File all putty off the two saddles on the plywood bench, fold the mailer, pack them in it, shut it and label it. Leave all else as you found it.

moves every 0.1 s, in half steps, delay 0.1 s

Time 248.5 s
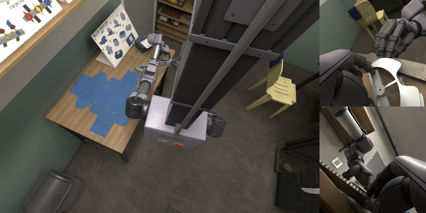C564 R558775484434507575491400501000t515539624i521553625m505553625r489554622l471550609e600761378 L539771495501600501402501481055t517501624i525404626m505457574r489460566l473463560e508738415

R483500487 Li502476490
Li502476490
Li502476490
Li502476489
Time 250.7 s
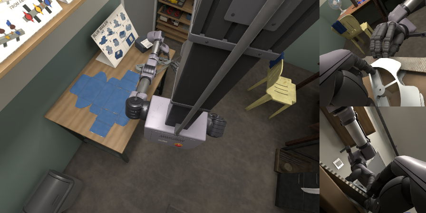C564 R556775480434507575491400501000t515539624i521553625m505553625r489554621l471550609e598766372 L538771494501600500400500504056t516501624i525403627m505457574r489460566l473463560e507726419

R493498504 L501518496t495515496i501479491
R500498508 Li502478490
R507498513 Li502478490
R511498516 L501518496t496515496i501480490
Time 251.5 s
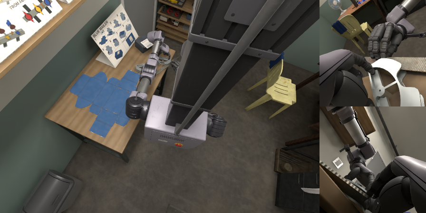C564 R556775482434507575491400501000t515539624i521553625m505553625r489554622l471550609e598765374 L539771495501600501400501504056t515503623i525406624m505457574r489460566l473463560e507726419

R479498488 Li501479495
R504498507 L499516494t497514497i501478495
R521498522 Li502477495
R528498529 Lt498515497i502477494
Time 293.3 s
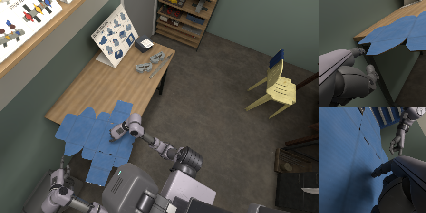C564 R454776323456586526439494421073t514486622i526605624m505544574r489540566l473538560e543778295 L389787263511594533548524416000t533422596i530357597m505460564r489462558l473464555e466770197

Rt506504502 L527564499521520521500
Ri500498501 L525560509518522520500
L521556518518524520500
Rt507505502i500496501 L520554523518524520500
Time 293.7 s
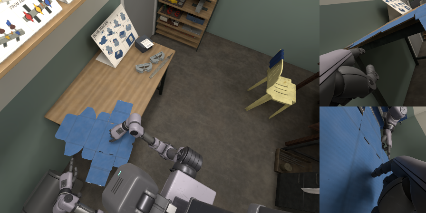C564 R454776323457586527439494421073t514487622i526606624m505544574r489540566l473538560e543778295 L394801263504589546529543414000t533422596i530357597m505460564r489462558l473464555e471775188

L517546527518522520500
Ri500495501 L516540532519520522500
Rt507505502i500494502 L517534534521518521500
Ri499492502 L515528535521516522500
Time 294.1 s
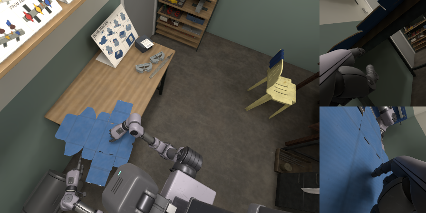C564 R454776323457586527440494420073t515487623i526606624m505544574r489540566l473538560e543778295 L398811270499582558506558419000t533422596i530357597m505460564r489462558l473464555e469774189

Rt507506502i499490503 L510520535521514522500
Ri499489503 L508512535524512523500
Ri499488503 L506506536527508524500
Rt507507502i499487503 L502498533524502523500
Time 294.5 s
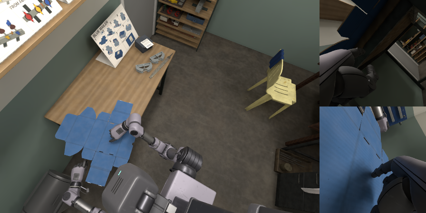C564 R454776323457586526440494420073t515486622i526605624m505544574r489540566l473538560e543778295 L400816279493569572486571430000t533422596i530357597m505460564r489462558l473464555e464770193

R503516501t507508503i499486503 L501492531524500523500
L498486529525496525500
Rt507509503 L492482527524492523500
L497480527514494513500
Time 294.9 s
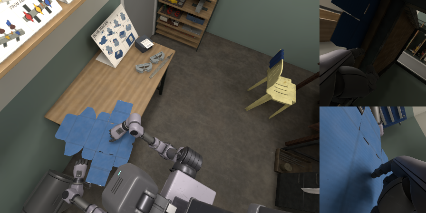C564 R454776323456586526440494420073t515486622i526604625m505544574r489540566l473538560e543778295 L399813287481552583473579445000t533422596i530357597m505460564r489462558l473464555e457765198

Rt507510503 L502476529
Rt506510503 L505478529
Rt506510503 L504480528500500500500
Rt506510503 L502486517
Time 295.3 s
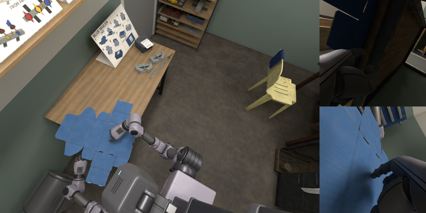C564 R454776323456586526440494421072t515486623i526603625m505544574r489540566l473538560e543778295 L399808294476545586470580449000t533422596i530357597m505460564r489462558l473464555e456763201

hold
Rt506511503 L503502496
hold
L501498497
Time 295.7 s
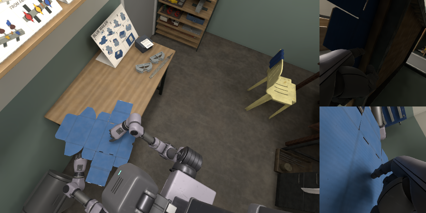C564 R454776323456586526440494421072t515486623i526603625m505544574r489540566l473538560e543778295 L399806296476545586469580449000t533422596i530357597m505460564r489462558l473464555e457763203

L495476503500508500500
L488452507502516499500
Rt506512504 L490438508503520501500
L505438504502522499500i500499498
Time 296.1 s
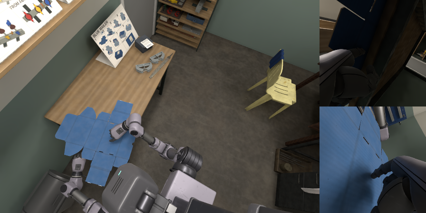C564 R454776323456586527439494421072t515487623i526603625m505544574r489540566l473538560e543778295 L397801297481544588467581452000t533422596i530357598m505460564r489462558l473464555e454760204

L518438504502522499500i501495494
L527442503502522499500i501495494
L535452501498526496500i501495493
L536462499492532498500i501495494
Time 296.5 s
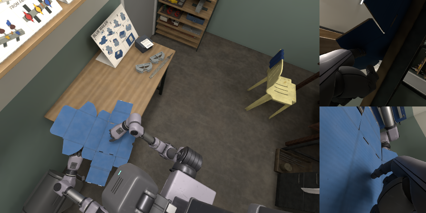C564 R454776323456586526439494421071t515487623i526602625m505544574r489540566l473538560e543778295 L401788299495544590458581458000t533422596i530360601m505460564r489462558l473464555e454760204

L538470498490536499500i501494492
L539480497488536500500i501491489
L544488496488536500500i501491488
L544496496489536501500i501491488
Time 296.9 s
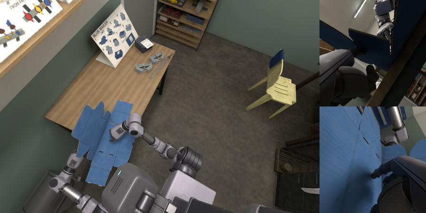C564 R454776323456586526440494421071t515487623i526602625m505544574r489540566l473538560e543778295 L409781298517550585449578464000t533422596i530358598m505460564r489462558l473464555e451755208

L544504496488534502500i501495494
L538508498488530502500i500501502
Rt505512504 L508502498498506501500i499506508
L476494497507480501500i499509512
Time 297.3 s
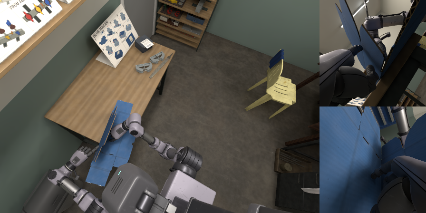C564 R454776323456586526439494421071t515488623i526602625m505544574r489540566l473538560e543778295 L419782298537558573440575471001t533422596i531351590m505460564r489462558l473464555e447746215

L465500494511468499500i499511512
L461504496512466498500i499512512
L461512499513464499500i499504504
L463518500513464499500i500497497
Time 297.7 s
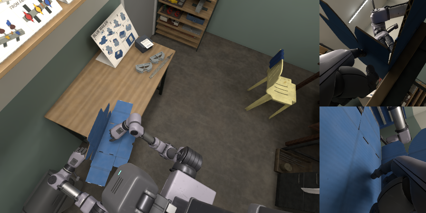C564 R454776323456586526439494421069t516488623i526601625m505544574r489540566l473538560e543778295 L412781298523552582448578466000t533422596i529364604m505460564r489462558l473464555e450753210

L466526496512464500500i501491490
L465532494512464500500i501491490
Rt504511503 L465542483507472501500i501490488
L466552466501480502500
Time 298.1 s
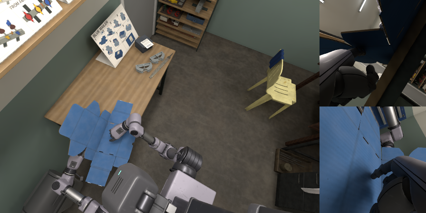C564 R454776323456586526439494421069t515488623i526601625m505544574r489540566l473538560e543778295 L403785299501544590457581460000t533422596i530358598m505460564r489462558l473464555e454759205

L467550445499488503500i500500499
L474542437i499504505
Rt504510503 L486524458500498500500
L496508484i500502503
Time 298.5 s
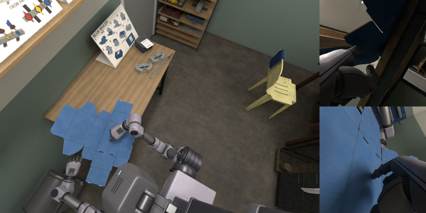C564 R454775323456586527439494421069t515488623i525601625m505544574r489540566l473538560e543778295 L396795289492543590460581457000t533422596i531354593m505460564r489462558l473464555e449758200

hold
Li500501501
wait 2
L504502498
hold
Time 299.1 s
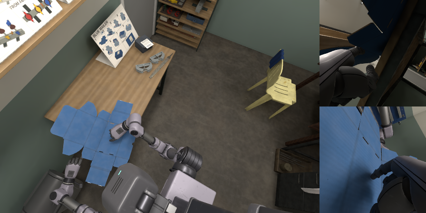C564 R454775323456586526439493421069t515489623i525601626m505544574r489540566l473538560e543778295 L395796287492543590461581457000t533422596i530357597m505460564r489462558l473464555e449758199

Rt505509502 L504502498
hold
hold
hold
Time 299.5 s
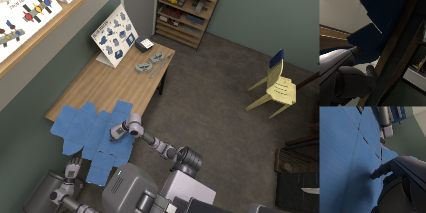C564 R454775323456586527439494421070t515488623i525601626m505544574r489540566l473538560e543778295 L395796287492543590461581457000t533422596i530357597m505460564r489462558l473464555e449758199

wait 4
Rt505509503
hold
hold
hold
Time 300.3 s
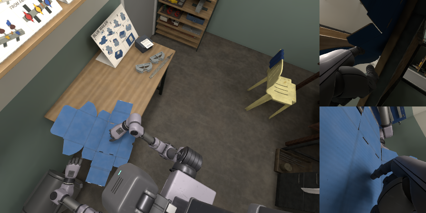C564 R454775323456586526439493421069t515488623i525601626m505544574r489540566l473538560e543778295 L395796287492543590461581457000t533422596i530357597m505460564r489462558l473464555e449758199

R503484501
R503450501
R500424500t500501500i500503500
R498426501t496494498i501511498
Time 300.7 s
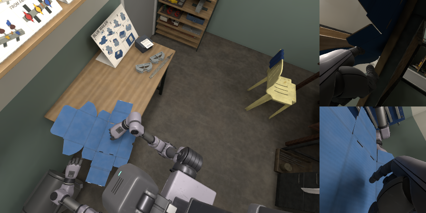C564 R454768323457586526439494421057t520496626i524591627m505544574r489540566l473538560e541777298 L396797287492544590461581457000t533422596i530357597m505460564r489462558l473464555e449758199

R498454501t496492498i501512498
hold
R502500499t499497499
hold
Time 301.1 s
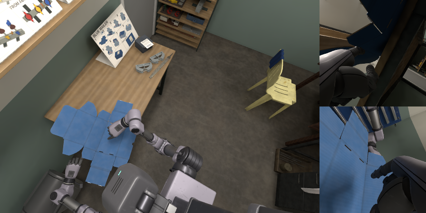C564 R454760323457587526439494421070t516488623i526603625m505544574r489540566l473538560e536774302 L395796287492543590461581457000t533422596i530357597m505460564r489462558l473464555e449758199

L495498496499500498500
L477480467490500494500
L460460435480498488500
L457452418474496482500
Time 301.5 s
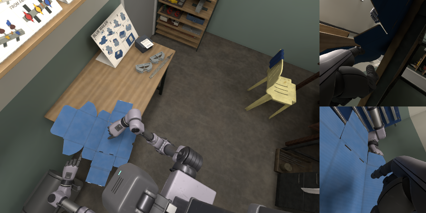C564 R454760324457586526439494421071t515488623i526603625m505544574r489540566l473538560e536774302 L392793282493549587464580452000t533422596i530357597m505460564r489462558l473464555e450760196

L462448418473492480500
L470446425473488480500
L477444428472486483500
L482444430472482483500
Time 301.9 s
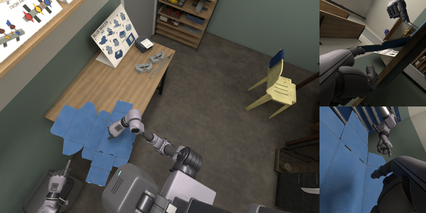C564 R454760323457587526439494421071t515488623i526603625m505544574r489540566l473538560e536774302 L384782264496567575479572434000t533422596i530357597m505460564r489462558l473464555e452764182

L486442430474480482500
L493440433475478484500
L498438437476478486500
L502436442477476487500
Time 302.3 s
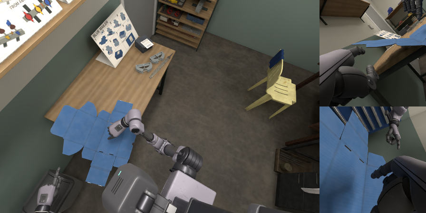C564 R454760323457587526439494421071t515488623i526603625m505544574r489540566l473538560e536774302 L382770248494581559498559419000t533422596i530357597m505460564r489462558l473464555e453766170

L504438445479476491500
L504464466488484495500
L503488489496494497500
hold
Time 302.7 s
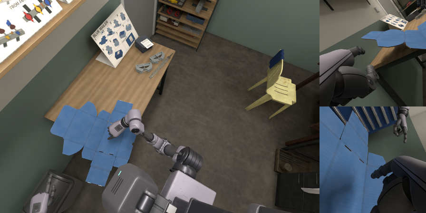C564 R454760323457587526439494421071t515488623i526603625m505544574r489540566l473538560e536774302 L382760238491588547513548413000t533422596i530357597m505460564r489462558l473464555e453764161

hold
hold
hold
L498500501
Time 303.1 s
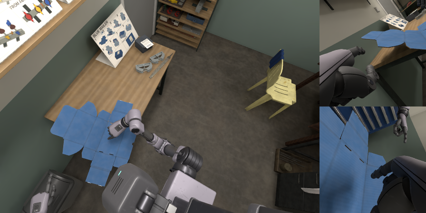C564 R454760323457587526439494421071t515488623i526603625m505544574r489540566l473538560e536774302 L383760238491588547513548413000t533422596i530357597m505460564r489462558l473464555e453764161

hold
L498500501
hold
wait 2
B500499500
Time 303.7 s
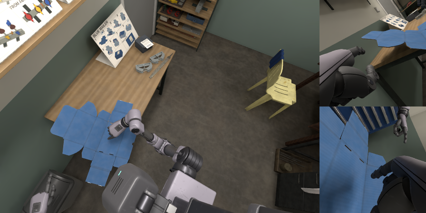C564 R454760323457587526439494421071t515488623i526603625m505544574r489540566l473538560e536774302 L382760238491588547513548413000t533422596i530357597m505460564r489462558l473464555e452764162

B496495501
L500500500 B488486503
B480475504
B472466505
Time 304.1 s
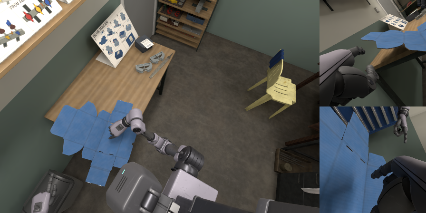C564 R457760324457586526440494420071t515488623i526603625m505544574r489540566l473538560e539774303 L386759239491588547514548413000t533422596i530357597m505460564r489462558l473464555e456764163

B467460506
B463455508
B462453508
B463455507
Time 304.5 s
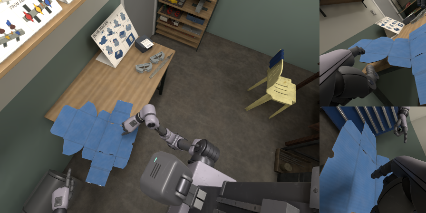C564 R478760332457587525441494419071t515488623i526603625m505544574r489540566l473538560e558774312 L408760245490588547516548414000t533422596i530357597m505460564r489462558l473464555e477764169

B466458507
B471465506
B478473505
R496500497 B486484503
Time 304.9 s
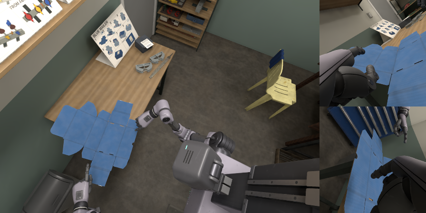C564 R497760339456587524443494418071t515488623i526603625m505544574r489540566l473538560e578774321 L429760251489588547517548414000t533422596i530357597m505460564r489462558l473464555e501764177

B495494501
hold
hold
hold
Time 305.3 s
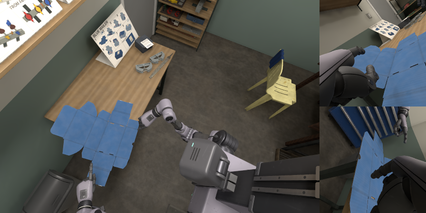C564 R500760340456586524443494418071t515488623i526603625m505544574r489540566l473538560e583774323 L432759252489588547518548414000t533422596i530357597m505460564r489462558l473464555e506764179

hold
hold
hold
hold
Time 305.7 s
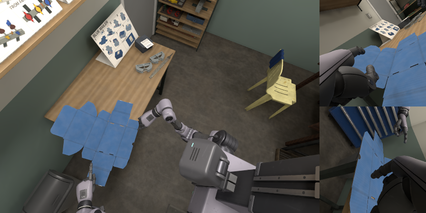C564 R500760340456587524443494418071t515488623i526603625m505544574r489540566l473538560e582774323 L432760252489588547518548414000t533422596i530357597m505460564r489462558l473464555e506764179

hold
R500504500 L500504500
R500512500e500512500 L500512500e500512500
R500518500e499520503 L500518500e500520500
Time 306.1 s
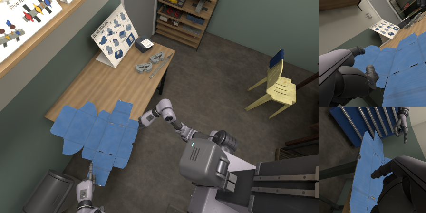C564 R500761340456586524443494418071t515488623i526603625m505544574r489540566l473538560e583774323 L432760252489588547518548414000t533422596i530357597m505460564r489462558l473464555e506764179

R502516499e499518503 L500516500e500518500
R500506500 L500506500
hold
hold
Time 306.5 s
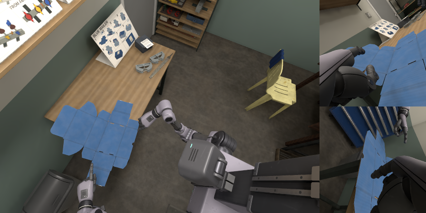C564 R500763340456587524443494418071t515488623i526603625m505544574r489540566l473538560e582778323 L432763252489588547518548414000t533422596i530357597m505460564r489462558l473464555e506767179

hold
hold
hold
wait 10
R460516513493500490500
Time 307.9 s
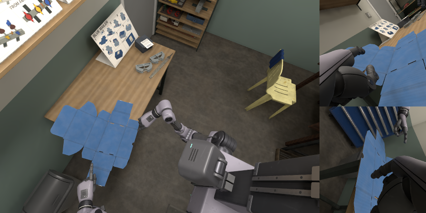C564 R500763340456587524443494418071t515488623i526603625m505544574r489540566l473538560e582778323 L432763252489588547518548414000t533422596i530357597m505460564r489462558l473464555e506767179

R418532524487500482500
R397526521483498479500
R393518510483494475500
R397504495485490474500
